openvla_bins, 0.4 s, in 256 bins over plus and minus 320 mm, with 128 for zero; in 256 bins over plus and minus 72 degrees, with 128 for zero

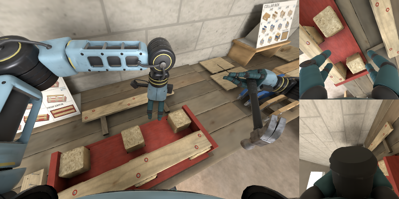R 354 -105 458, -91 -31 27, 0 67 74, 0, tips 19 22 127, 19 32 141, -19 9 139, -19 -10 140. L 27 29 445, 0 64 77, 15 -76 63, 84, tips 19 50 131, 19 -50 131, -19 -50 131, -19 50 131. Base. Head 0 50. Camera 555, 0 -63 -77

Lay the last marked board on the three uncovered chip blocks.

128 128 128 128 128 128 0 128 128 128 128 128 128 128 129 128 128 128 128 106 115 152 128 116 113 194 128 128 128 128 128 128 128 128 128 128 128 128 128 128 128 128 128
